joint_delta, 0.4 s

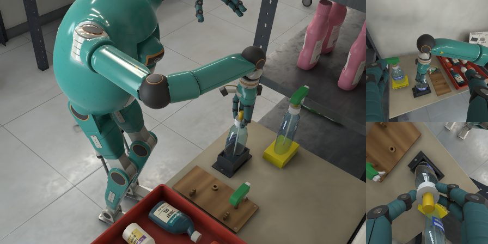R joints 99 51 -66 84 -87 97 113, 546 -148 203, 0 0 -100, -52 85 0, 28, tips 0 -23 145, 12 21 146, -12 22 146. L joints 129 60 -60 131 -110 71 -11, 406 -46 493, 71 -56 -42, -60 -80 5, 126, tips 0 75 145, 12 -74 147, -12 -74 147. Torso joints 452. Base. Camera 723 -1152 1090, -26 69 -68, 92 40 6

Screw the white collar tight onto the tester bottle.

R499500501500499500495477t500509497i500493498m500493498 B500500500
